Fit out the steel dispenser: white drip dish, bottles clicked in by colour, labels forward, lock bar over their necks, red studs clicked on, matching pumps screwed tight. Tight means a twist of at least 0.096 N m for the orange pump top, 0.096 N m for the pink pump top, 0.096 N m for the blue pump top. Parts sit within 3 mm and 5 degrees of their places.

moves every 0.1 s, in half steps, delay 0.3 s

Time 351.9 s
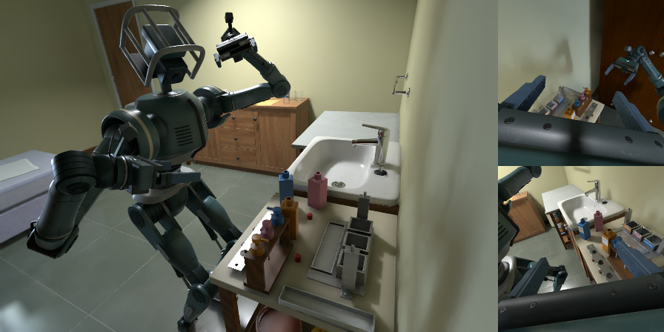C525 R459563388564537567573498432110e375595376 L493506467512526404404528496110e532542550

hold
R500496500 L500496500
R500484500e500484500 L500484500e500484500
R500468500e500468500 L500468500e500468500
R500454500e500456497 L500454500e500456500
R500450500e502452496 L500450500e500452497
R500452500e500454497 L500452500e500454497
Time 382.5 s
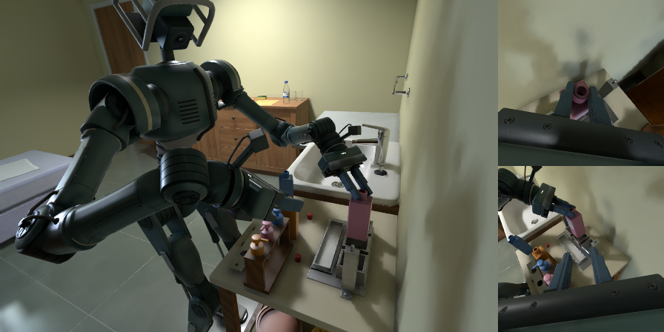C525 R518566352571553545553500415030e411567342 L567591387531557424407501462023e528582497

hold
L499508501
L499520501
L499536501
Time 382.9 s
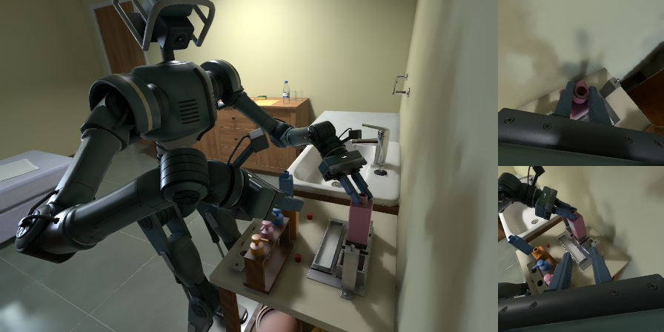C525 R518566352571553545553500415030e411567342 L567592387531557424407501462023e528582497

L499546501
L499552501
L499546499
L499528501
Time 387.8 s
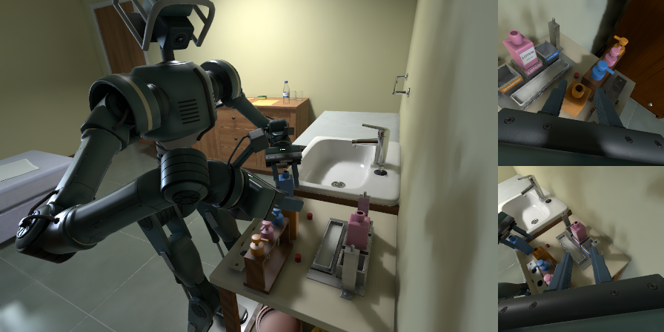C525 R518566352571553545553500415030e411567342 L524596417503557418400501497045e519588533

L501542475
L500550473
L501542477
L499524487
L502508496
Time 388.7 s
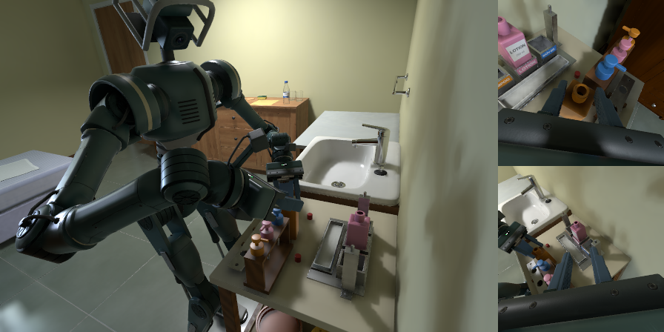C525 R518566352571553545553500415030e411567342 L524606411503558418400501497045e517592529

hold
hold
hold
hold
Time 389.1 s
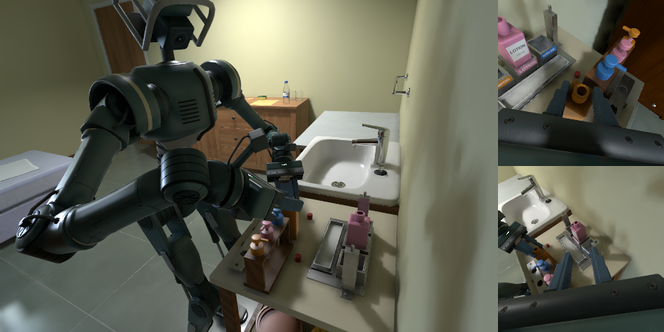C525 R518567352571553545553500415030e411567342 L524606411503558418400501497033e517592529

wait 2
L491468505500502500500
L487434512500504500500
L505410512499504499500
L531412507500506500500
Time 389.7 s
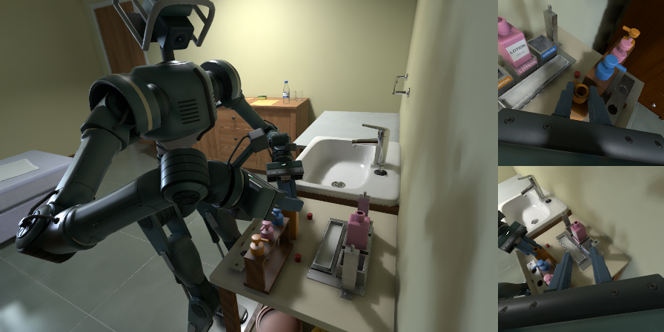C525 R518567352571553545553500415030e411567342 L524606411503558418400501498023e517591529

L567432496500508500500
L591458487499508499500
L606478482499508499500
L608490479500506500500
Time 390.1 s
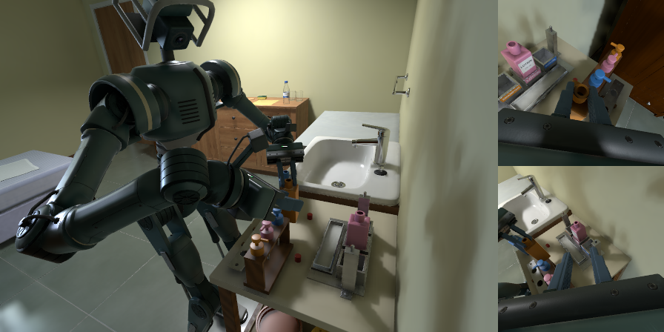C525 R518566352571553545553500415030e411567342 L526590413500558419400501501023e524586527

L607500478500506500500
L604508478499506499500
L604516478499506499500
L597522479500506500500
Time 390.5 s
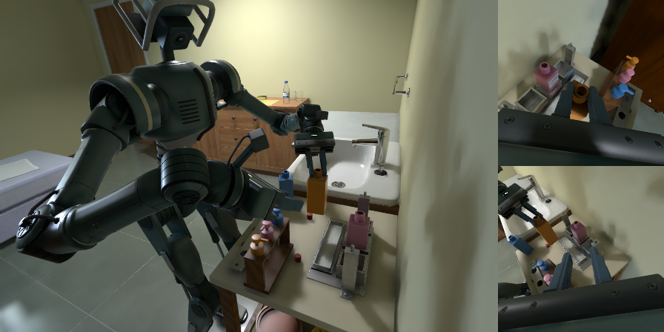C525 R518567352571553545553500415030e411567342 L547584410495558419400501507023e532578522

L567528485500504500500
L536532492
L514522498
L506508500500502500500
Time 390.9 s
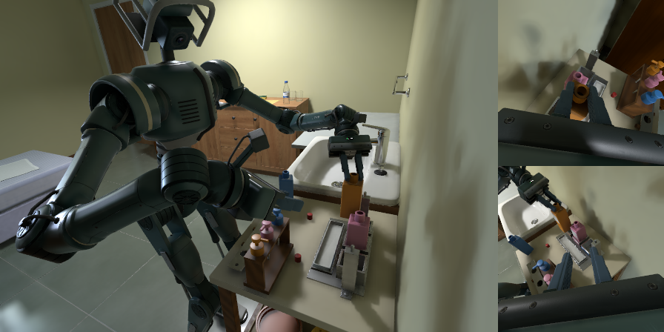C525 R518567352571554545553500415030e411567342 L570587405491558419401501512023e537573512

hold
hold
hold
hold
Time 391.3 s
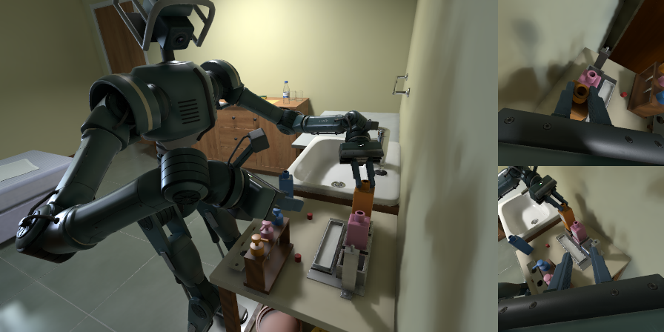C525 R518567352571553545553500415030e411567342 L575592404489558419401501513023e537573508

L497506500499500499500
L497514500
L499530501
L499544501
L499552501
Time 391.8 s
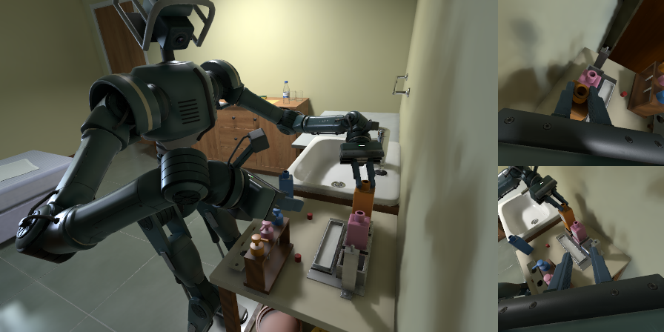C525 R518567352571553545553500415030e411567342 L575592404490557419401501513023e537573508

L500548500
L500530500
hold
L499504501501500499500
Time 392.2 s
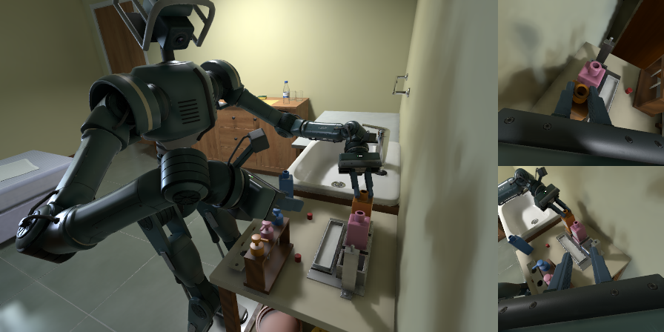C525 R518567352571553545553500415030e411567342 L575603404490557419401501514023e534577507

hold
hold
L500514500
L500526500
